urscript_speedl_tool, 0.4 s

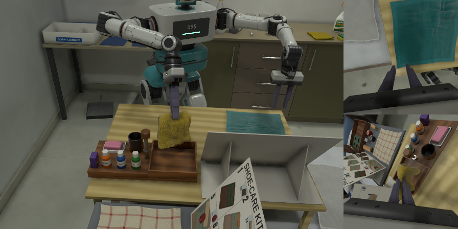R 22 610 888, 6 83 -55, -24 55 80, 9. L 519 737 1174, 0 100 0, -100 0 8, 36. Base. Camera 809, 1 56 83, 100 -2 0

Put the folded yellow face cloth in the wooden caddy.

speedl(in_tool([0.045, -0.117, 0.129, 0.14, 0.14, 0.39]), a=5) # right
rq_move(244) # right
speedl(in_tool([0.000, 0.000, 0.000, 0.00, 0.00, 0.00]), a=5) # left
rq_move(183) # left
set_base([0.000, 0.000, 0.000])
